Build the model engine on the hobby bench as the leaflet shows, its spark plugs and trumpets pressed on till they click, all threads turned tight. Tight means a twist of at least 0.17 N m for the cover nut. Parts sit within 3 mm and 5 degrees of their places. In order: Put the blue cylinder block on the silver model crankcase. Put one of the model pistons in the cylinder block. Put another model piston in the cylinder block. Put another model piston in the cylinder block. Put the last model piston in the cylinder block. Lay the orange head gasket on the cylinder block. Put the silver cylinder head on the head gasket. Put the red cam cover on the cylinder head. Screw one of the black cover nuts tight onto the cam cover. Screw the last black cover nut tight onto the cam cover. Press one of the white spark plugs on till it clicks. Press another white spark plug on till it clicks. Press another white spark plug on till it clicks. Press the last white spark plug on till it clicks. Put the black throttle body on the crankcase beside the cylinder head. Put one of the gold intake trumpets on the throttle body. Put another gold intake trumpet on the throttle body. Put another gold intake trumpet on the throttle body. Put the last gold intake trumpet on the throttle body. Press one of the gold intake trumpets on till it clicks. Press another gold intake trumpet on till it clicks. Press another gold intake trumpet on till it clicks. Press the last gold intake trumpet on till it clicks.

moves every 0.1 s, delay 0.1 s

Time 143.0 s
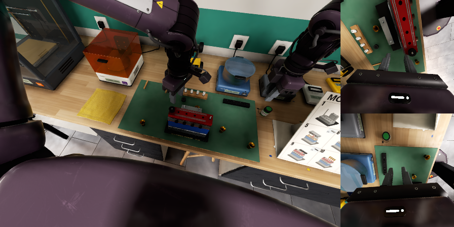C559 R597607332500600500488500401024e616519262 L511610334499600500453500412038e448507312

L509525523501457500500e515528517
L509532523500457500500e517532517
L509535522500458499500
L509534523501458499500
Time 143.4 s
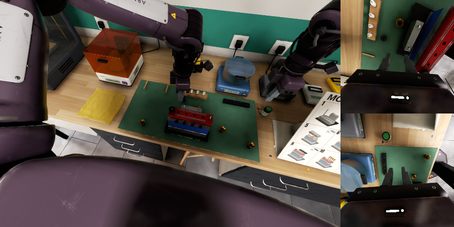C559 R597607332500600500488500401024e616519262 L515623345500600499516499401038e454520319

L509530522501458500500
L509524521501460500500
L507517518501467500500
L505511512501477500500
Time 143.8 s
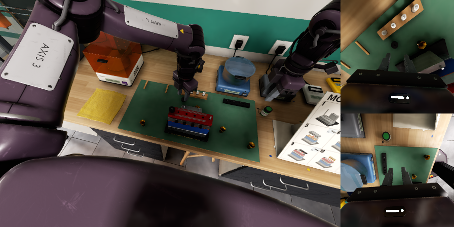C559 R597607332500600500488500401024e616519262 L520635354500600499570500429038e461533322

L502506506501487500500
L500501502501495499500
hold
L499499499500500500500
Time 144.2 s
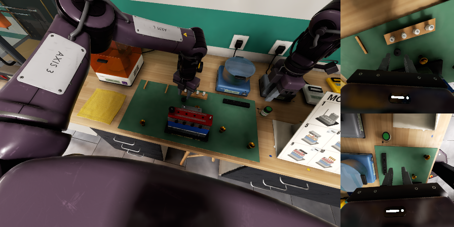C559 R597607332500600500488500401024e616519262 L521638357500600500581500442038e462535323

hold
hold
L499505499
L499511499
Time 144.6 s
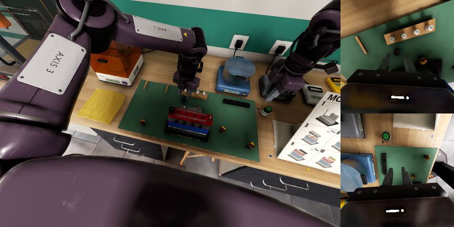C559 R597607332500600500488500401024e616519262 L521638357500600500581500442038e462536323

L498515499
L498516499
L499513499
L499509499
